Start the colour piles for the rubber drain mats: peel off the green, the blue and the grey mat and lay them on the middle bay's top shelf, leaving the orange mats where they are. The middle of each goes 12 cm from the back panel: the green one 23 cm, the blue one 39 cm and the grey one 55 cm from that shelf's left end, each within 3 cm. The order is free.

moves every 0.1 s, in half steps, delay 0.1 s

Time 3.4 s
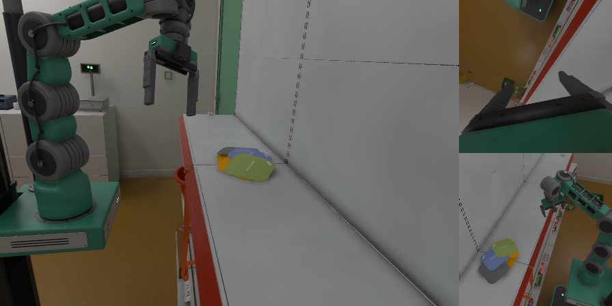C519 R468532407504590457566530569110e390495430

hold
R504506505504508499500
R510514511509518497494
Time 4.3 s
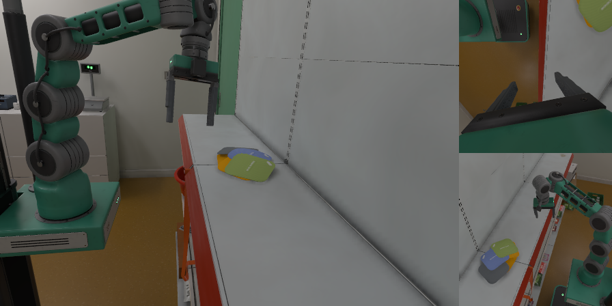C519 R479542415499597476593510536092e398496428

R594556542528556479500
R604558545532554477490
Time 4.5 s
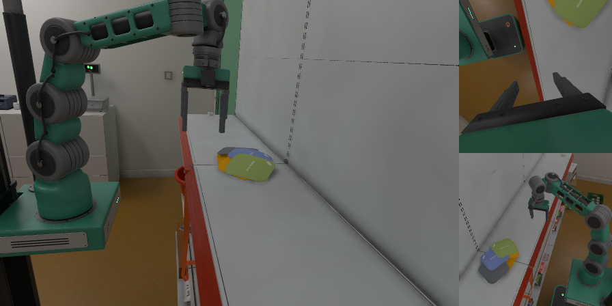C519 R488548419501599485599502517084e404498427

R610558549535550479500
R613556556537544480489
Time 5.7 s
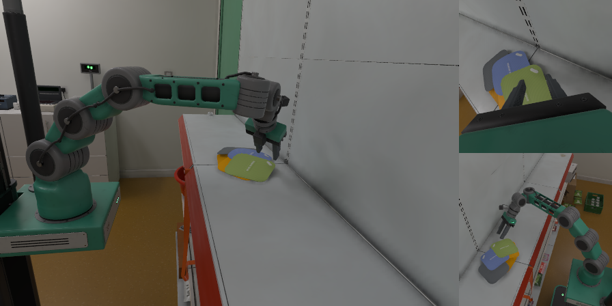C519 R537575464521573564582523447050e442524418

R516516513517510506500
hold
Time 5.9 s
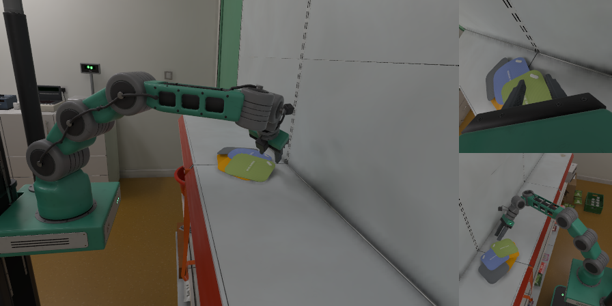C519 R539577466522570568579528446050e443524418

hold
hold
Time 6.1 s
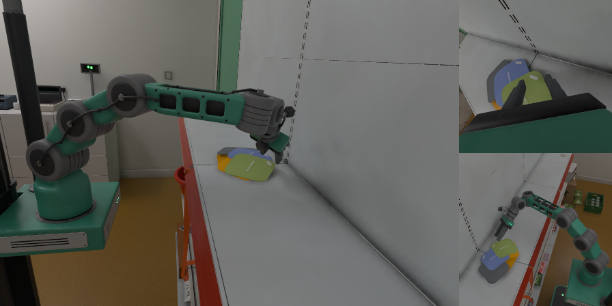C519 R539577466522569569579529446050e443526418

hold
hold
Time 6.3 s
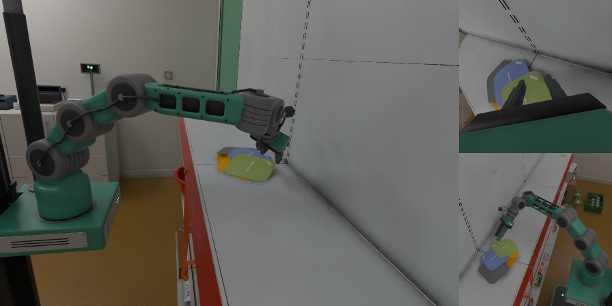C519 R539577466522569569579529446050e443526418

hold
R499500503502502499500
R499502503
R498506501
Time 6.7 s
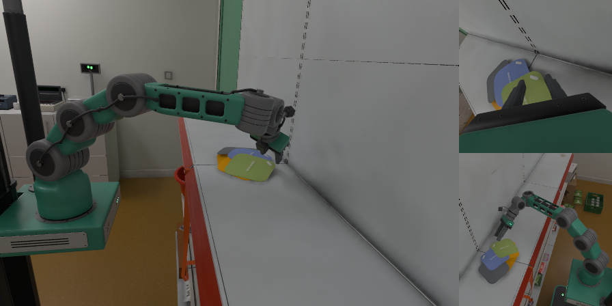C519 R539577466523568569578529445050e442525418

R500512500
R502512499
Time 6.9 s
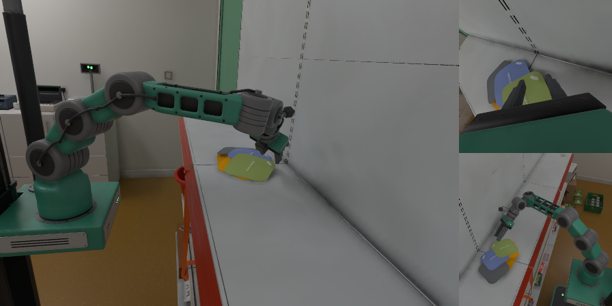C519 R539577466523568569578529445050e442524418

R500512500
R500512500
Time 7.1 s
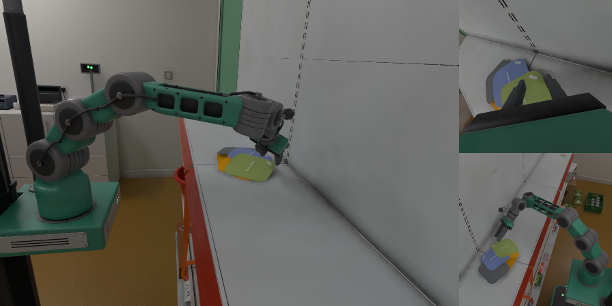C519 R539579466523568569578530445050e442525418

R500512500
R500512500
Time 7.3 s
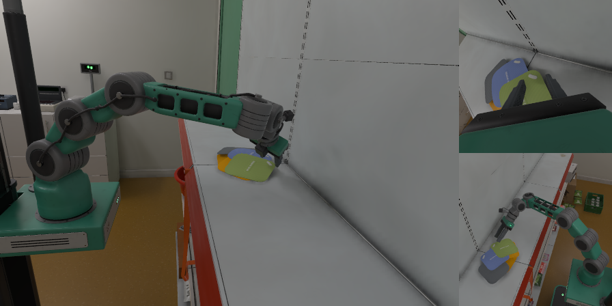C519 R539580466523568569578529445050e442525418

R500512500
R500512500
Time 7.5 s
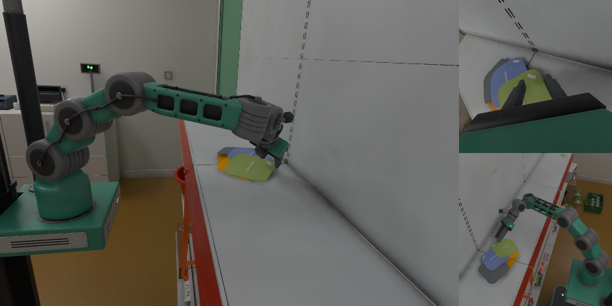C519 R539581466523568569578529445050e442525418

R500512500
R500512500
